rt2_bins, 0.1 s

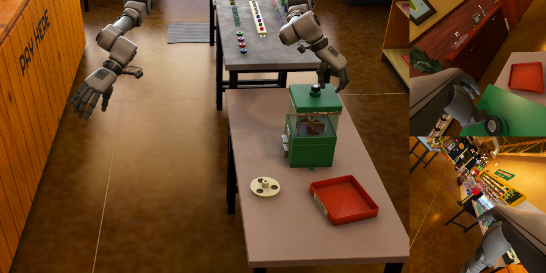R 685 -274 283, 31 -29 -90, 92 -15 37, 96, tips 15 -12 123, 26 105 124, 5 106 125, -16 106 122, -40 102 103. L 401 456 300, 0 0 -100, -25 -97 0, 34, tips 17 -25 124, 23 -74 125, 5 -74 125, -11 -40 66, -27 -37 59. Base. Camera 1967 383 1179, -79 -18 -58, -22 98 -1

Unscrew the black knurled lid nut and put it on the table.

0 128 128 128 128 128 128 0 128 128 128 128 128 128 128 128 128 128 128 128 128 128 128 126 121 128 128 128 128 151 128 128 128 128 128 128 128 128 128 128 128 128 128 128 128 128 128 128
